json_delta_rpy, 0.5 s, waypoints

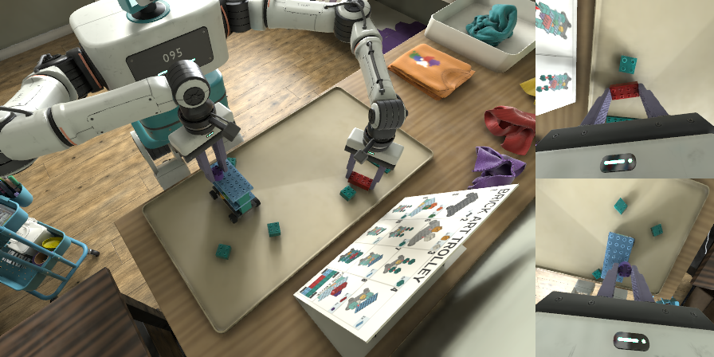R 387 -48 176, 0 -1 -100, 19 -98 1, 30. L 553 309 25, 0 0 -100, -91 -41 0, 62. Base. Camera 804 -149 761, -47 27 -84, 56 83 -5

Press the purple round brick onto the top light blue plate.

{"right": {"position": {"x": 0.9, "y": 40.1, "z": -17.1}, "rotation": {"roll": 0.6, "pitch": -0.3, "yaw": -5.6}, "grip": 0.00}, "left": {"position": {"x": 0.0, "y": 0.0, "z": -1.0}, "grip": 0.41}}
